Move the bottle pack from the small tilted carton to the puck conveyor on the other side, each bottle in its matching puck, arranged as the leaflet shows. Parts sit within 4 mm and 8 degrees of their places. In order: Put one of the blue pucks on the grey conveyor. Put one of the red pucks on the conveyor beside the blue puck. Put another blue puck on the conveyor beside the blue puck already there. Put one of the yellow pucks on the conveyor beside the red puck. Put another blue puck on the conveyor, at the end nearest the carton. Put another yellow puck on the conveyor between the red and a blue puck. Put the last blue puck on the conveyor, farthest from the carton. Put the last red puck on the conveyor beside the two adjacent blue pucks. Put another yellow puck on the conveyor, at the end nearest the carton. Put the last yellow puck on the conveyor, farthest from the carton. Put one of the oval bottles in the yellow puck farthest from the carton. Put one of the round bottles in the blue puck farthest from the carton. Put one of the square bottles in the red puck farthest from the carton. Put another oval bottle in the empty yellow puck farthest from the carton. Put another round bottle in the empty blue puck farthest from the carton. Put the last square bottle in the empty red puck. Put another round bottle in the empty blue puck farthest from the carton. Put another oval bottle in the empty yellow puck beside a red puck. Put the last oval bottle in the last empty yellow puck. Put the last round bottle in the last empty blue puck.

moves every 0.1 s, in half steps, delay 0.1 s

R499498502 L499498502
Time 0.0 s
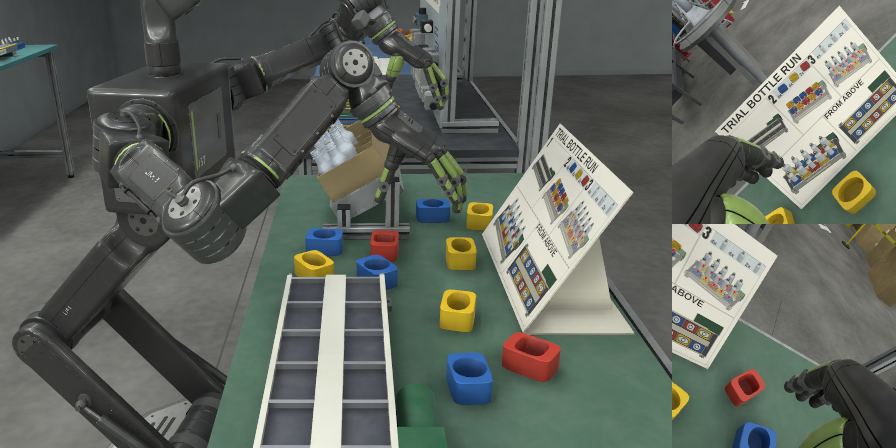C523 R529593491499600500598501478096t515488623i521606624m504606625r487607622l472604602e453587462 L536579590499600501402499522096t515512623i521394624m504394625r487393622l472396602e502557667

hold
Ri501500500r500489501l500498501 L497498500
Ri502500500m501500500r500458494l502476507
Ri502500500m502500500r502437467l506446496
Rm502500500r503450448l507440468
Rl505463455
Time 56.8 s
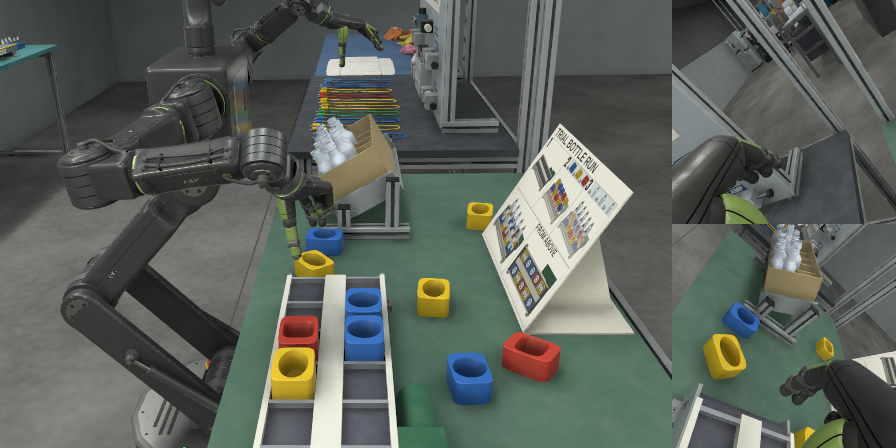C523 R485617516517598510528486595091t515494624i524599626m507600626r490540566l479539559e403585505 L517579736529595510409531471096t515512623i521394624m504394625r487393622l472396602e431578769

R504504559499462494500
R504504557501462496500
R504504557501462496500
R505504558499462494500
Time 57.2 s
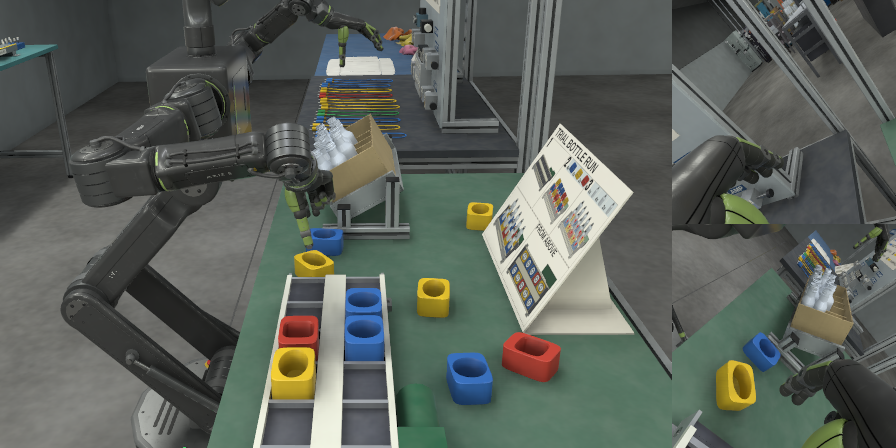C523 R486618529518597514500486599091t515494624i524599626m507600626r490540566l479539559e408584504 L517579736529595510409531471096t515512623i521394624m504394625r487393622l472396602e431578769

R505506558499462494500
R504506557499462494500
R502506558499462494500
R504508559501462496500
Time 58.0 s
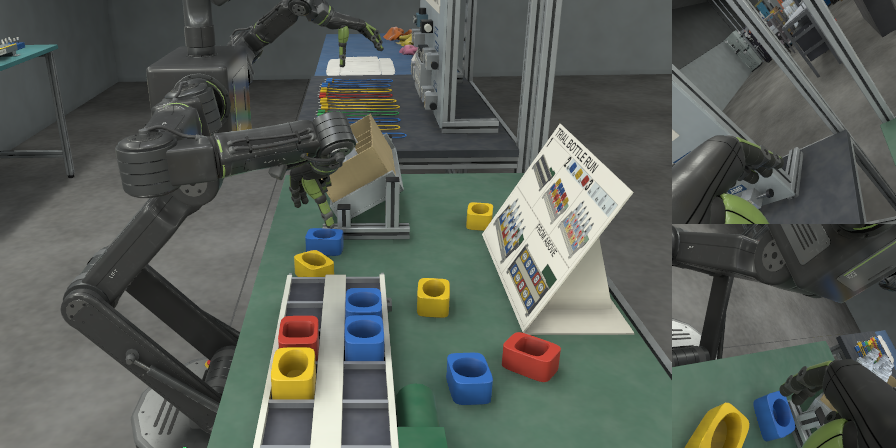C523 R487622555515596523445489583091t515494624i524599626m507600626r490540566l479539559e427580501 L517579736529595510409531471096t515512623i521394624m504394625r487393622l472396602e431578769

R504514562501462493500
R503514564502462494500
R505514565501462496500e577484515
R505518568499462494500e583484520
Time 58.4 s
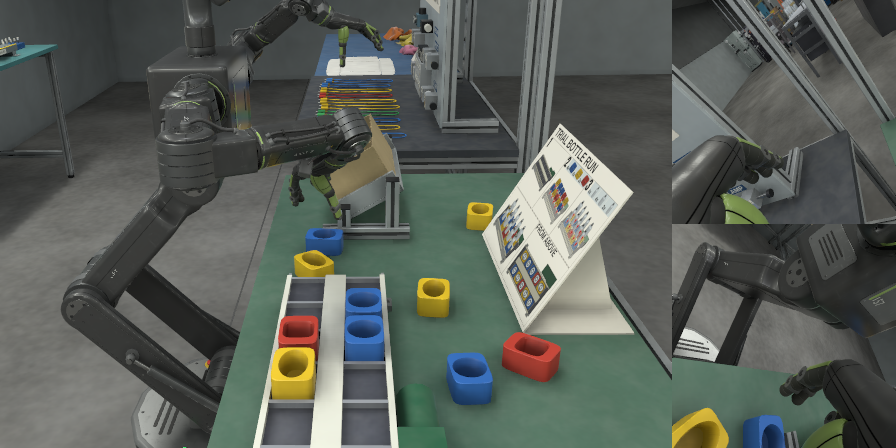C523 R488625569512596527423492563091t515494624i524599626m507600626r490540566l479539559e441578502 L517579736529595510409531471096t515512623i521394624m504394625r487393622l472396602e431578769

R505520568499462494500e584486526
R504526569499462494500e589492535
R506530573501464493500e590498541
R505538571501464493500e586504546
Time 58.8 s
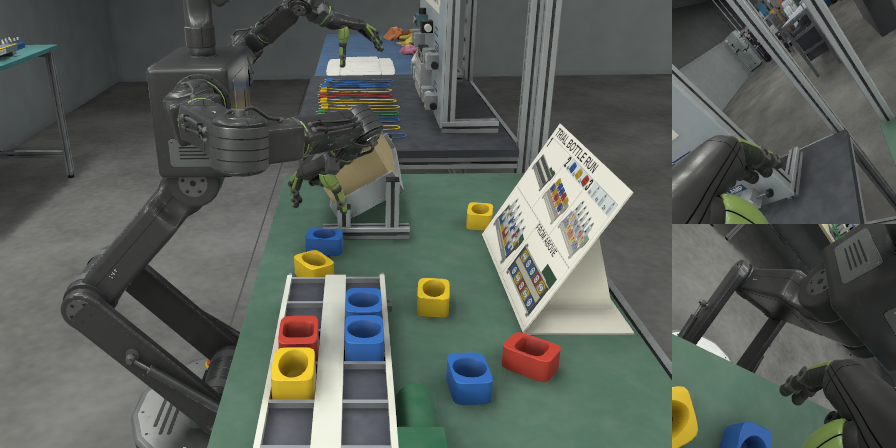C523 R489630584508595529408496538091t515494624i524599626m507600626r490540566l479539559e461575508 L517579736529595510409531471096t515512623i521394624m504394625r487393622l472396602e432579769

R504550562501464496500e585510554
R502554545501472496500
R501546524501482496500
R499530507
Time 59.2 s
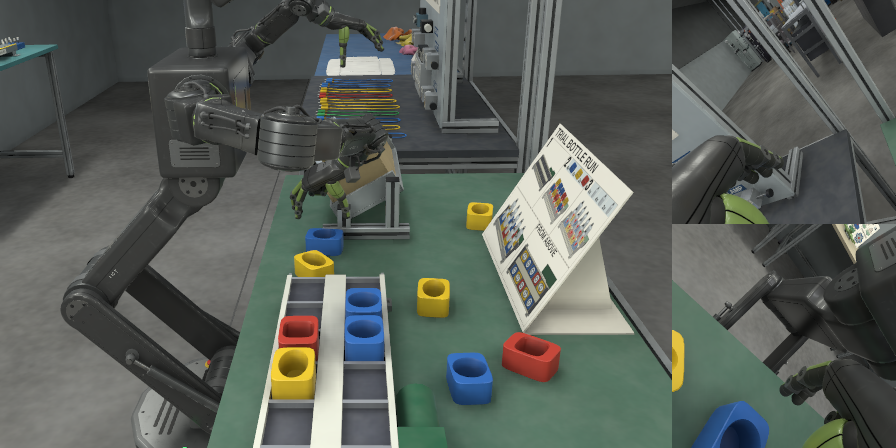C523 R490641597504595530401500516091t515494624i524599626m507600626r490540566l479539559e478577519 L517579736529595509409531471096t515512623i521394624m504394625r487393622l472396602e432579769

R498512499500498500500
hold
hold
hold
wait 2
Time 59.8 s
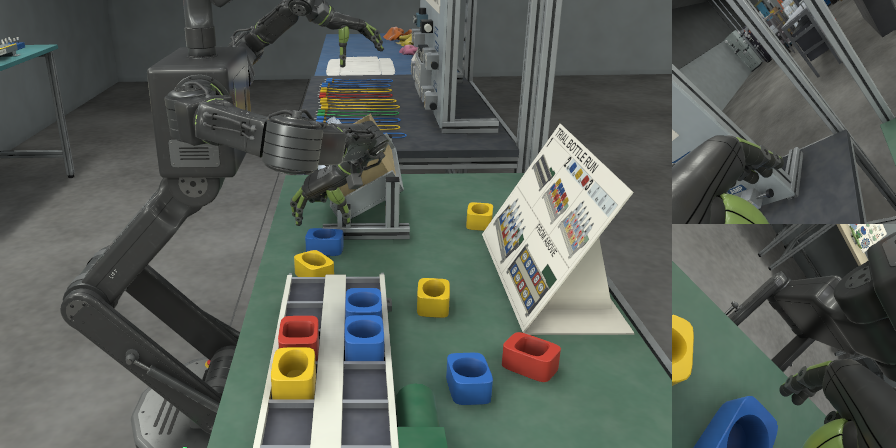C523 R490644597504595530401500514091t515494624i524599626m507600626r490540566l479539559e480579520 L517579736529595510409531471096t515512623i521394624m504394625r487393622l472396602e432579769

R497500495
hold
hold
hold
R501508496
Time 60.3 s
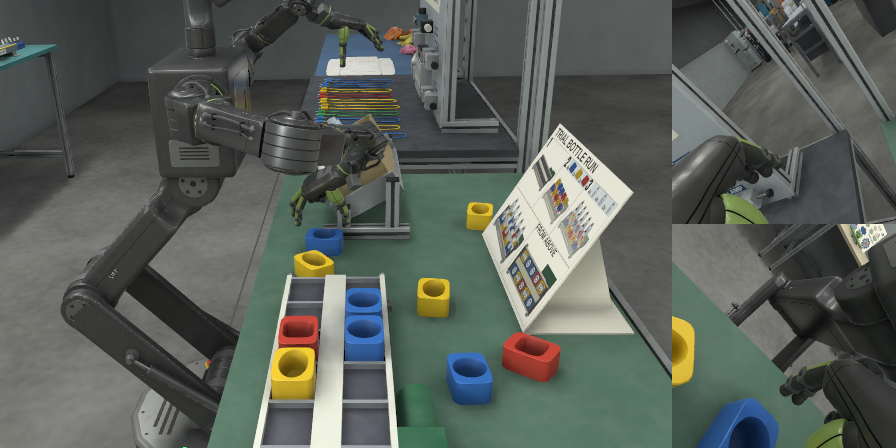C523 R490644597504595530401500514091t515494624i524599626m507600626r490540566l479539559e480579520 L517579736529595510409531471096t515512623i521394624m504394625r487393622l472396602e432579769

R502518494501500498500
R502534494
R504544495501502498500
R501538498e503512502
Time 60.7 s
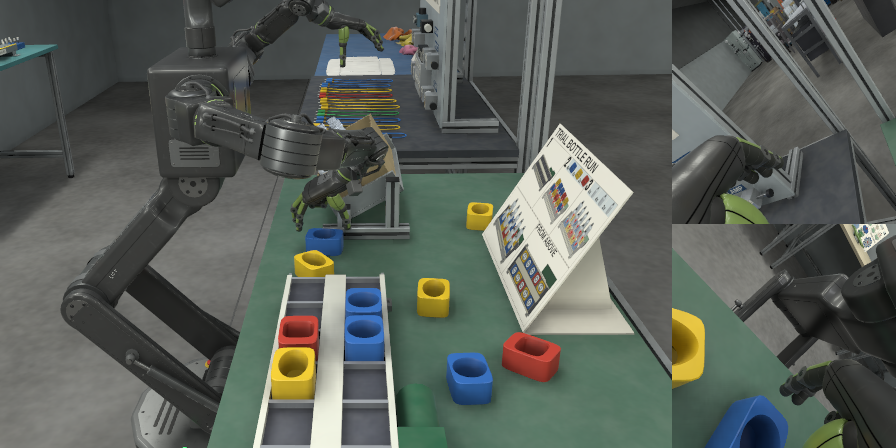C523 R491648596505595531401500514091t515494624i524599626m507600626r490540566l479539559e480581520 L517579736529595510409531471096t515512623i521394624m504394625r487393622l472396602e432579769

R500524497
R498512499
hold
hold
